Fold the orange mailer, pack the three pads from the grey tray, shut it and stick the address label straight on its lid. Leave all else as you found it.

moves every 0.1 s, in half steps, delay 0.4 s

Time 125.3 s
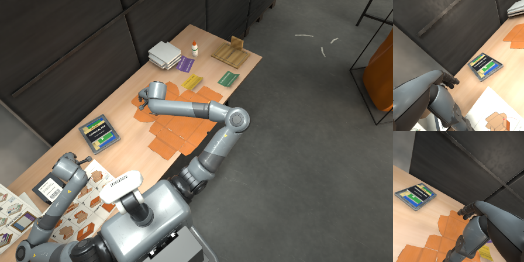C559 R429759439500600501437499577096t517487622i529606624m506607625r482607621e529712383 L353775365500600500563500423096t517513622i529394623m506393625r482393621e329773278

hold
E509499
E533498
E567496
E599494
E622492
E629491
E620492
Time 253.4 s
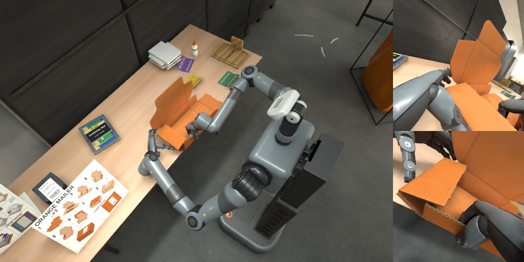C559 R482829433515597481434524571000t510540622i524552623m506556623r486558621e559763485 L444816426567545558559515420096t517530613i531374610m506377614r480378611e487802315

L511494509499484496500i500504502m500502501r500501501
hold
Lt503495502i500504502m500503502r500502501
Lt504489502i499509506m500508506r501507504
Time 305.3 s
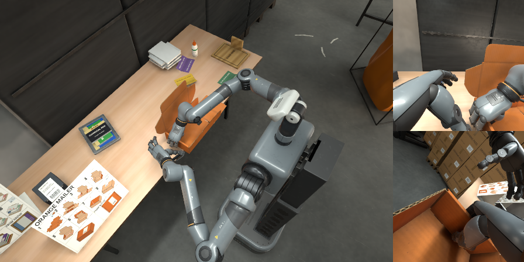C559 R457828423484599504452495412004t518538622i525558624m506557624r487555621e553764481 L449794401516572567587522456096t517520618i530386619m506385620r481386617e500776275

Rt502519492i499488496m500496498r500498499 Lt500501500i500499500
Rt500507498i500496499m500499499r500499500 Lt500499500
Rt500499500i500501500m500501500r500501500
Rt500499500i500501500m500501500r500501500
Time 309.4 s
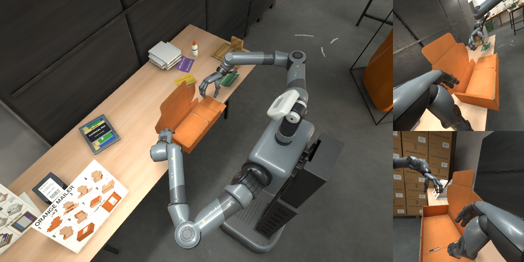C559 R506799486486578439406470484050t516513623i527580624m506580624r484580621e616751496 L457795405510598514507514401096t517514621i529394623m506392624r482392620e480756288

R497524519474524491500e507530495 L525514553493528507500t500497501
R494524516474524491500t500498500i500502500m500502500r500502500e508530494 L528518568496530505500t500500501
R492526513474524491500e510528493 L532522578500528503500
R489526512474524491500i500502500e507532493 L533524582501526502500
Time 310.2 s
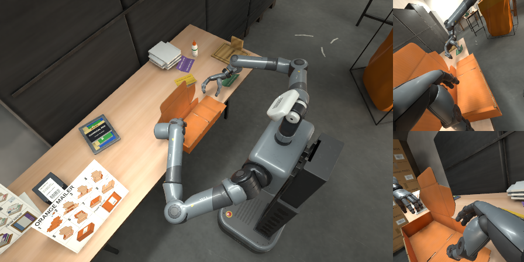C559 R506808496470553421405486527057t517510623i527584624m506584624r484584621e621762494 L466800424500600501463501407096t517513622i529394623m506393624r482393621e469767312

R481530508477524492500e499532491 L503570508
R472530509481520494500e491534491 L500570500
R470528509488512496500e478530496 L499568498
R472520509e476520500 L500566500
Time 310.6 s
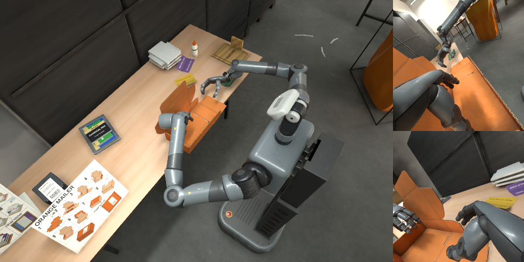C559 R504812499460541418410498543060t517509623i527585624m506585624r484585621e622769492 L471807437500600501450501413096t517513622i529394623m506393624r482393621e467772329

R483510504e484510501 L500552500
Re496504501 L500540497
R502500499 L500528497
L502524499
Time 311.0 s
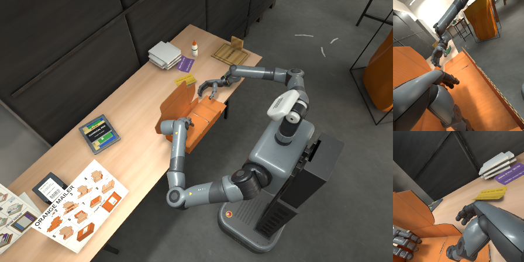C559 R497818501450531419417510555061t517508623i527585624m506586624r484586621e620776490 L472824438501600502449502414096t517513622i529394624m506393624r482393621e469778330

Lm500500501
hold
hold
R497502502 Lt501498501
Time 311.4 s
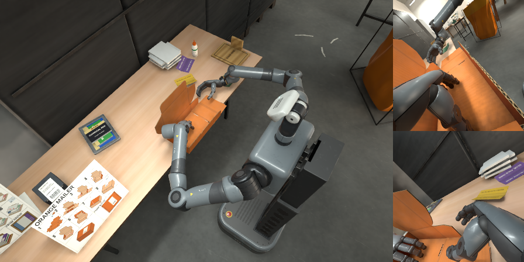C559 R496819501450531419417509555061t517508623i527585624m506586624r484586621e618778490 L472831438501600503449503414096t517513622i529394624m506393624r482393621e470782329

Lm500499501
hold
R496502505 Lt501497501
Lm500498501
R496502505
L499522498
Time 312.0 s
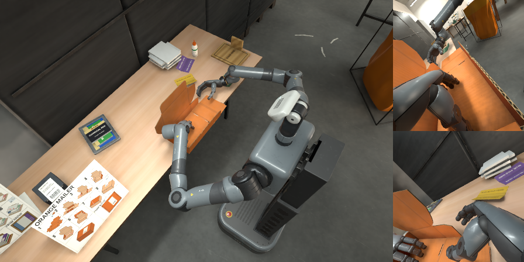C559 R496819501450531419417509555061t517508623i527585624m506586624r484586621e618778490 L472831438501600504449503414096t516514621i529394624m506394624r482393621e471782329

hold
Lt501497501
R491504494
R481506477499500498500 Lt502496501m500498501
R478506462
R482502454
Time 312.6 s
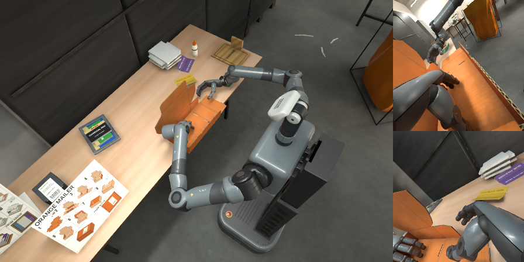C559 R496819502450531419417509555061t517508623i527585624m506586624r484586621e617778490 L472831438501600504449504414096t517514621i529394624m506393625r482393621e471782329

R500500454500498500500
R523498457500496500500
R534498454499494498500 Lt501495501
R528498449497492500500
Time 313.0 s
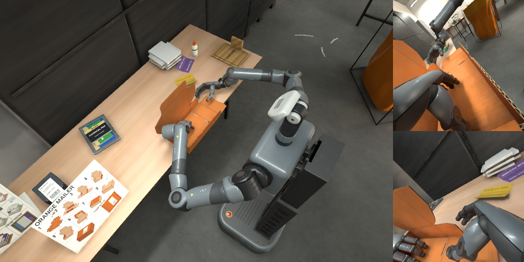C559 R494820497450531419417510555061t517508623i527585624m506586624r484586621e617778491 L472831438501600504449504414096t517514621i529394624m506393625r482393621e471782329

R512498443498492501500 Lt501494502
R496498439500492500500e502486503
R482500442500494500500i500498501e484488509 Lt502493502m500499500
R467502450
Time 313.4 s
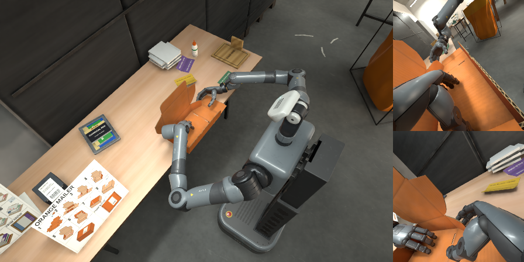C559 R497819486452531418416510553062t517508623i527587624m506586624r484586621e623775490 L472831438501600504449504414096t517513621i529394624m506393625r482393621e470782329

R463502460
R464502474i500499500 Lt502494501
R482502495 Lt501495501
R508502519
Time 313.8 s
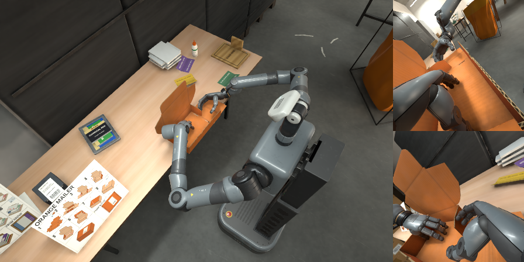C559 R499818475456531416413510549062t517508623i527587624m506586624r484586621e623773490 L472831438501600504449504414096t517513622i529394624m506393625r482393621e471782329

R533504543
R551504562i500501500 Lm500500501
R566506571497504502500t500502501r500497500e561516472 Lm500501501
R579510567495510506500t500507500i500497499m500498500e577534453
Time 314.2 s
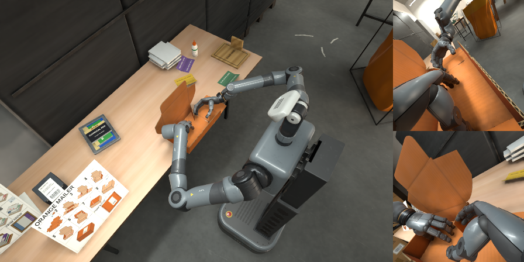C559 R492818467456531415413510548061t517508623i527584625m506586624r484586621e618773492 L471831438500600503449503414096t517512621i529394624m506392624r482393621e470782330

R580512549496512508500t501515499i499493499m500496500r500496500e577536446
R574510526496510505500t500503500i500497500m500495501e567530446
R560506502495506503500t500506500i500495500m500497500e556520454 Lm500501501
R545504481t500494500i500501500
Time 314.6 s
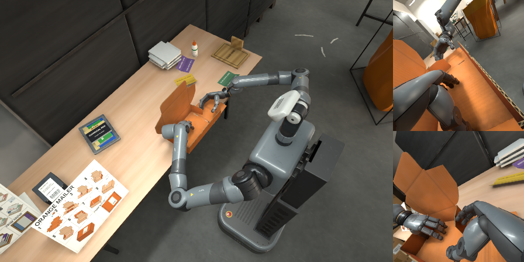C559 R501818476456531416413509549061t517508623i527585625m506586624r484586621e628775488 L471831438500600503449503414096t517513621i529394624m506392624r482393621e470782330

R523504467t500496500i500501500
R494504460
R472502463 Lm500502501
R458502471500498500500
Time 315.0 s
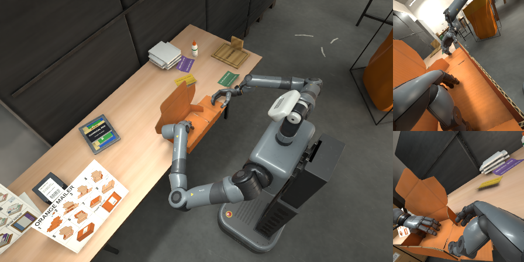C559 R519820484447526419417507556048t517516623i527580625m506582625r484582621e643780477 L471831438500600503449503414096t517513621i529394624m506392624r482393621e470782330

R448500488
R440498512500496500500
R436498523500496500500
R434498517500496500500e440510530
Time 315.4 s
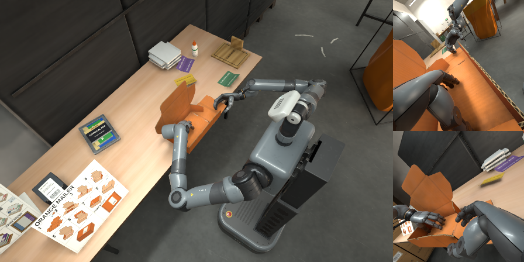C559 R520820475447526419417507556052t517513623i527581625m506581624r484582621e646780475 L471831438500600503449503414096t517513621i529394624m506392624r482393621e470782330

R432498501502494499500 L502522499m500502501
R433500484
R438502468499498498500t501502500m500503501
R448502453499498498500i500504500
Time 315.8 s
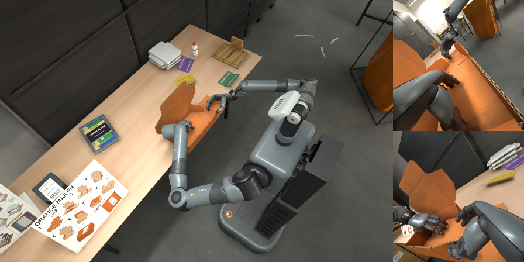C559 R508819476450525417416507553053t516511623i527581625m506581624r484582621e636783481 L472831438500600503449503414096t517513621i529394624m506392624r482393621e470782330

R460504450i501506501m500506502 L502522496496502498500m500504502
R474504460m500508502
R487504475i500505500m500507501
Ri500502500 L503522498
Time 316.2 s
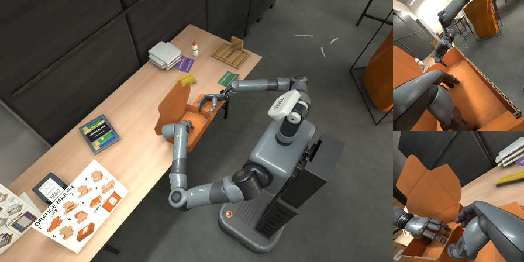C559 R495818473453526416414507550048t516512623i526577624m506576623r484582621e624784485 L471831438500600503450503414096t517513621i529394624m506392624r482393621e470782330

Rt500498500i500499499 Lm500506502
Rt500498501i500498500 Lm500506501
Rt500497501i500498500m500500501 Lm500507501
Ri500499500m500499500
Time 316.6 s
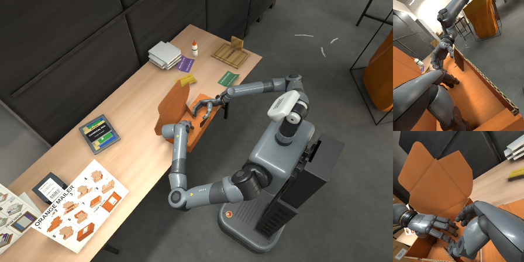C559 R490819464454526415413507550052t517514623i527583625m506583625r484582621e619783488 L471831438500600503449502414096t517512622i529394624m506391624r482393621e470782330

hold
Rm500498499 Lm500507502
R503504508498502501500t500500499i500499500r500499500 Lm500508502
R514504524495506503500t500505499i500497500m500498499
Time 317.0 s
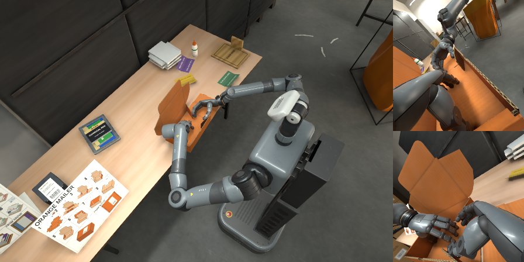C559 R490819463454526415413507550053t517513624i527582625m506584625r484582621e619783488 L471831438500600503449502414096t517512622i529394624m506391624r482393621e470782330

R528506544490512507500t500510499i500494500m500497500r500498500
R544508562485518510500t500513498i499492499m500496499 Lt500496501m500509502
R543510565482518510500t500511498i499493499m500496500r500497500e544542452
R529510545484516509500t500494500i500503500m500500501e528532463
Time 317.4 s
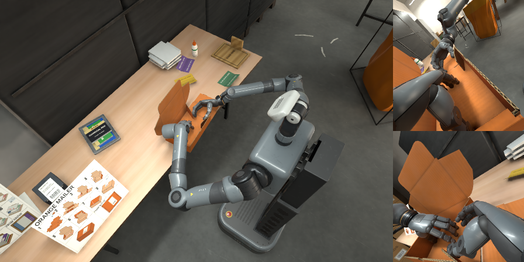C559 R490819464453525415414507550052t517513624i527581625m506582625r484582621e620784487 L471831438500600503449502414096t517512622i529394624m506391624r482393621e470782330

R508506514490512507500t500492501i500504501m500499501r500497500 Lm500509502
R486504483495506503500 Lm500509502
R472500466i500500501r500498500
R468502461i500499500
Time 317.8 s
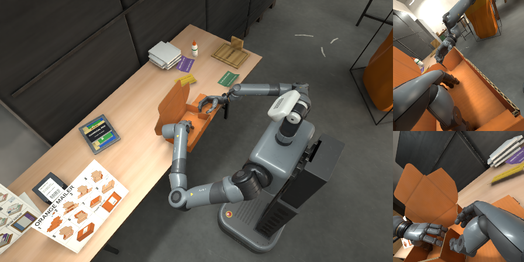C559 R498819475443514419419507559032t517526622i526572624m506577624r484580621e629791479 L471831438500600503450503414096t517513621i529394624m506392624r482393621e470782330

R466502462t500495501i500503500m500507501r500503500 Lm500510502
R470502467t499494501m500508501
R477502474500498500500t499494500i501507500m500508500r500504500
R483502483t500491500i501511500m500512500r500505500
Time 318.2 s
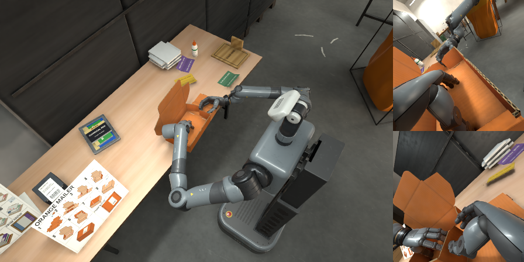C559 R497820473438508422422507563040t517518623i526576625m506573624r485577621e630794476 L472831438500600503450503414096t517513622i529394624m506392624r482393621e470782330

R485502486t500494500i501508500m500508500r500502500
R486504488t500488499i501513499m500510500r499507500
R489502488500500500500t500493499i501507499m500501500r500503500 Lm500511503
R490502490t500488499i501512499m500504500r499508500
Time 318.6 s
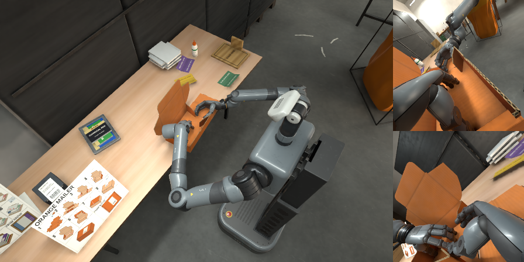C559 R491820466439508421422507562046t517515624i526577625m506578625r484579621e626794478 L472831438500600503450503414096t517513622i529394624m506392624r482393621e470782330

R491504491t500489499
R493504490502498499500t500484498i501512499m500508500r499510500
R493502490t500489499i501506500m500504500r500504500
R493502490501500502500t500486498i501509499m500507500r499507500
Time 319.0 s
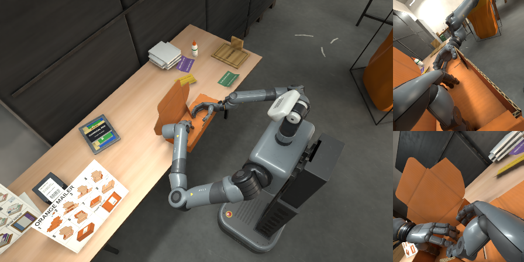C559 R489820463439508421421507561065t517507623i527589624m506589624r484585621e624794479 L472831438500600503449503414096t517513622i529394624m506392624r482393621e470782330

R494504492t501487498i501507499m500506500r499506500
Rt501488497
R503502500499500498500t500504500i499491501m500493500r501493500 Lm500510501
R514500512498502497500t499511500i499494502m500488500r501488500 Lt501496500
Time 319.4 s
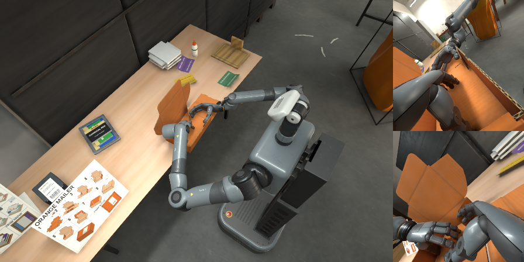C559 R487820462440509420421506561083t516497623i528600624m506594625r483594621e622794480 L472830438501600504449503414096t516512622i529394624m506393625r482393621e470782329

R527500535t499512500i499493501m500488500r501488500e527492496
R539500556499502498500t499511500i499493501m500490500r501490500e534498486
R543500565t500504500i499488500m500495500r500495500e536502482 Lt501499501m500507501
R542500563t500504500i499488500e532502483 Lt501500501m500503501
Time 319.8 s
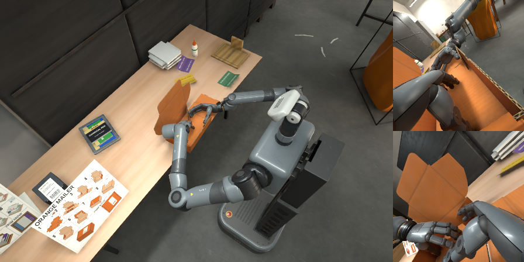C559 R487820462440508421421505561092t517494624i529605623m506599625r483600621e622795479 L472830438501600504449503414096t517512622i529394624m506393625r482393621e470782330

R535500554t500505500i500499500m500499500e522502487 Lt500494502i500504501
R524500537t501517498i500497500m500495499e515500490 Lt500488503i500507502m500503501
R512502524t500499500i500500499m500499500e508500494 Lt500490503i500505502
Rt500496500i500496500m500501500 Lt501492503i500501501m500503501
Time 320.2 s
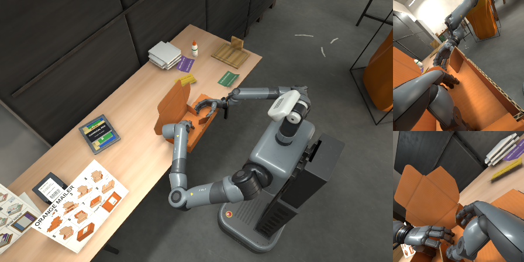C559 R495819471439509422422507562063t517508624i528592625m506584625r484584621e629794477 L472831438500600503449503414096t517513621i529394624m506393624r482393621e470782330

Ri500498500 Lt501495502i500498500m500503501
R497502502 Lt501497501i500498499m500502501
Lt501499500i500497499
L498516497t501500500i500497499m500501501
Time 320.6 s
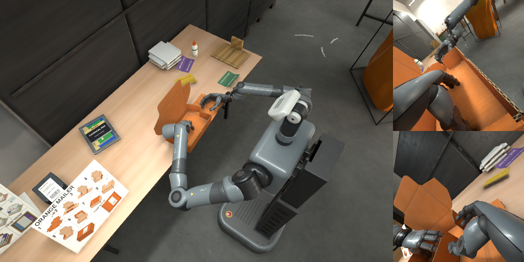C559 R501819480439509421422507562048t517518623i527586625m506581624r484584621e632794475 L472831438500600503449502414096t516511622i529399625m506392624r482393621e470782330

L499502496t501500500i500497499
L507494493495498493500t501501500
L521492485492494489500
L534492479490490485500
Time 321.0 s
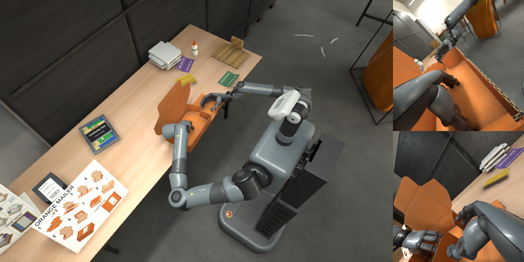C559 R501819480439509421422507562057t517510624i527584625m506583624r484584621e632794475 L472831438500600503449502414096t516511623i529398625m506392624r482393621e470782330

L536496478487490482500t500501500i500499500
R502500499500502500500 L532500480490492482500
L523502484492492486500
L518502487493496490500t500501500
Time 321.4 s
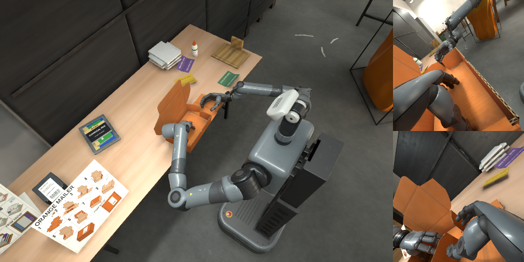C559 R501820481439509421422508562057t517510624i527584625m506583624r484584621e632794475 L474830436504600499451501413096t517512622i529395624m506393625r482393621e470781329

L511502488497506495500
L508502487499512498500
L508502487500512500500
L508502487498512501500
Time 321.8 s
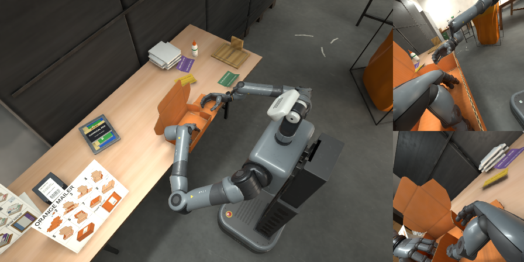C559 R501819481438509422422507562057t517510624i527584625m506583624r484584621e633794475 L481829432516598493457500410096t517512622i529394623m506393625r482393621e471782326

L507502485498512501500
L506502488500510500500
L503502493499506498500m500501500
L495500503500502503500
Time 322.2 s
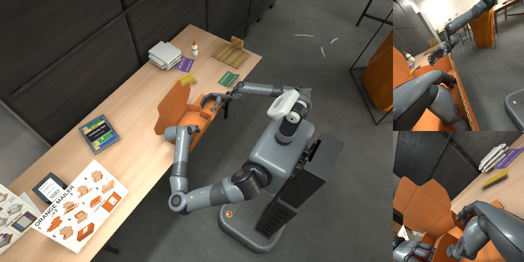C559 R501819480438509422422507562057t517510624i527584625m506583624r484584621e633794475 L483829429518598491452500412096t517512622i529394623m506393625r482393621e471782325

L481498515504500509500
L467498526510500515500
L456496535515500519500
L456498535515500519500
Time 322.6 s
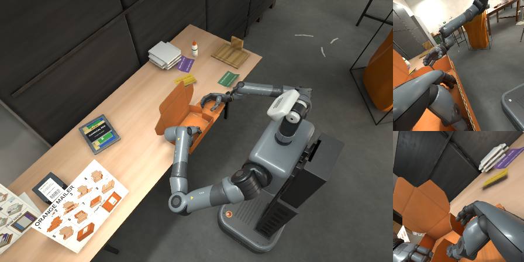C559 R501819480438509422422507562057t517510624i527584625m506583624r484584621e633794475 L484829427517598489446500416096t517512622i529394623m506393625r482393621e471782325

L467508526510500515500
L479518515506500508500
L489522508e501502504
L496522501501500502500
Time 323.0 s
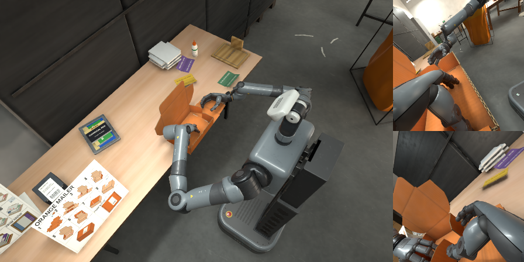C559 R501819480438509422422507562057t517510624i527584625m506583624r484584621e633794475 L479829431510599494446500416096t517513622i529394623m506393625r482393621e471781327

L497522500
Lm500500501
Lm500499501
Lt499498501
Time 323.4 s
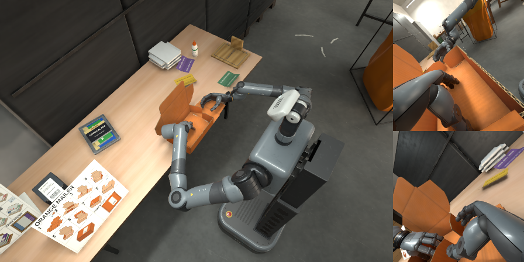C559 R501819480438509422422507562057t517510624i527584625m506583624r484584621e633794475 L473831437501600502445503416096t517514622i529394623m506393624r482393621e471782329

R504502499497498500500t500498500i500502500m500503500r500502500
R521502495493498497500 Lt499497501
R542500487492498496500t500495500i500504500m500505500r500505500
R564498480488496494500t500494500i500505500m500505500r500505500 Lm500498501
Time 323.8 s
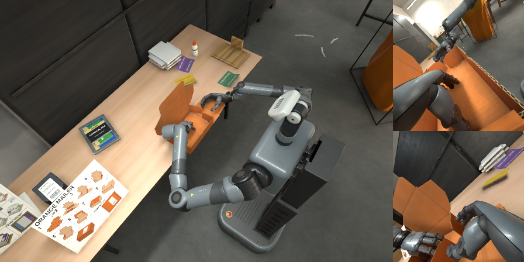C559 R502819480438509422422507562057t517510624i527584625m506583624r484584621e632794475 L473831437501600504445503416096t517514621i529394623m506394624r482393621e471782329

R581496473483494493500
R590496471480494492500t500492500i501507500m500507500r499507500e571486448 Lt499497501
R594498471480492492500t500496500i500504500m500504500r500504500e570486439
R594498471480492492500t500492500i501508500m500508500r499508500e567482436 Lm500498501
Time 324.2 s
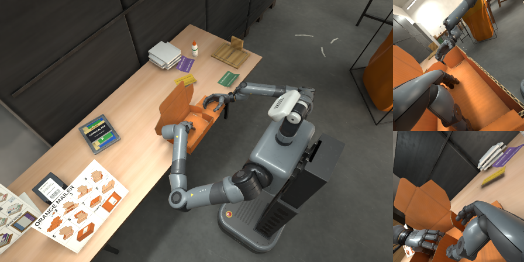C559 R507819478439507421422511561062t517508624i527586625m506586624r484586621e637792474 L473831437501600504445503416096t517514622i529394623m506394624r482393621e471782329

R579510474484496494500t500497500i500504500m500504500r500504500e552494435 L496522501t499497501
R552536481488502496500t500493500i501507500m500507500r499507500e530510445
R525558487493504497500m500505500e509524460
R504570492497508500500e494534470 Lt499497501
